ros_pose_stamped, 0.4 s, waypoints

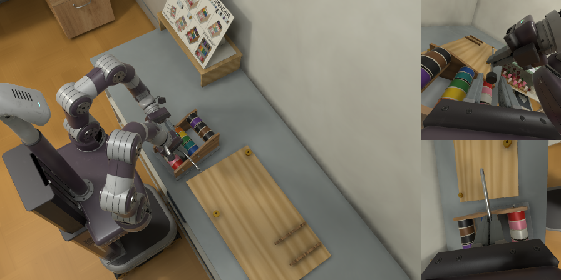R 354 -59 180, 44 -28 -85, -90 -10 -43, 7. L 346 34 180, 5 -97 -25, -95 -12 27, 34. Base. Camera 86 -603 1548, 26 35 -90, 83 -55 2
right_pose: {position: {x: 0.3544, y: -0.0586, z: 0.1801}, orientation: {x: -0.693, y: 0.668, z: -0.267, w: 0.052}}
right_gripper: {position: 0.0069}
left_pose: {position: {x: 0.3462, y: 0.0339, z: 0.1800}, orientation: {x: 0.646, y: -0.458, z: 0.377, w: 0.480}}
left_gripper: {position: 0.0339}
base: {forward: 0.0000, left: 0.0000, turn_left: 0.000}

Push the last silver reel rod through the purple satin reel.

right_pose: {position: {x: 0.3543, y: -0.0584, z: 0.1803}, orientation: {x: -0.693, y: 0.668, z: -0.267, w: 0.053}}
right_gripper: {position: 0.0000}
left_pose: {position: {x: 0.3468, y: 0.0260, z: 0.1803}, orientation: {x: 0.646, y: -0.458, z: 0.378, w: 0.480}}
base: {forward: 0.0001, left: 0.0000, turn_left: 0.000}
